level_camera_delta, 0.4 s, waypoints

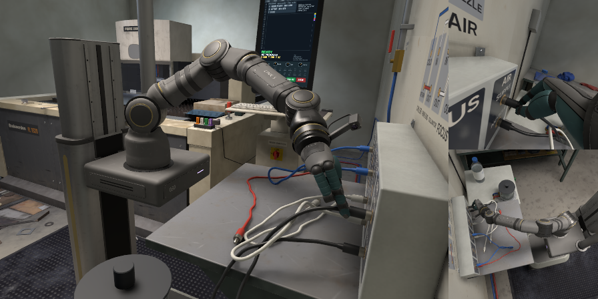R 182 201 389, 37 80 -47, -49 -26 -83, 0, tips 10 35 104, 13 47 106, 5 38 53. Base. Camera 318, 1 28 96, 100 -3 0

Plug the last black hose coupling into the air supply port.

R496499501500499500500t503497500i500500498m500499507 B500500500
